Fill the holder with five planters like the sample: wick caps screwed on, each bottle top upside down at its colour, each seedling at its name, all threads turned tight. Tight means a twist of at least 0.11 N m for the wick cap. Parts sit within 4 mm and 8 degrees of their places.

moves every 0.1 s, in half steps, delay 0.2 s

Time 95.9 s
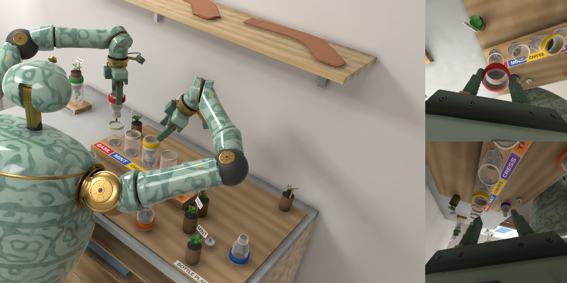C531 R483676542455588518512526404063e530643465 L438673587500600501539501408054e370623562

R533536491510414449504e489484532 L499500499500500500497
R531534493504412452500 L501500499500500500497
R530530494499416455500
R524522494495432466500 L499500499501500499497
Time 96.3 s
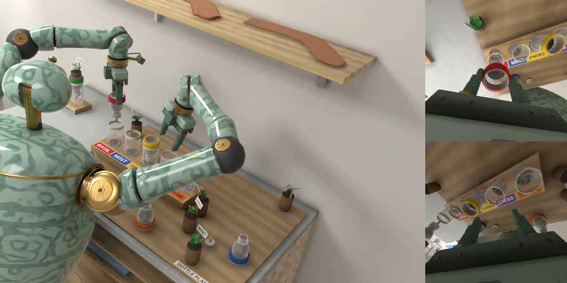C531 R489683541479597508568520429067e528640469 L438673588500600501538501408054e370623562

R517514495495450477500e492496521 L499498499501500499497
R509508497495474489500e498502513 L499498499500500500500
Re500502506 L499498499500500500497
L499498499500500500497
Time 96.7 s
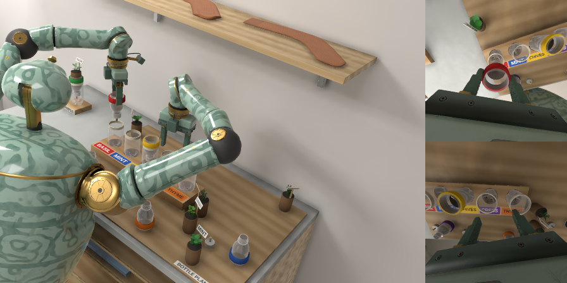C531 R494687540500600499594500467067e525636475 L438673587500600501538501408054e370623562

R497498497 L499498499500500500497
L501498499500500500497
L500500500500500500497
L499500499500500500497
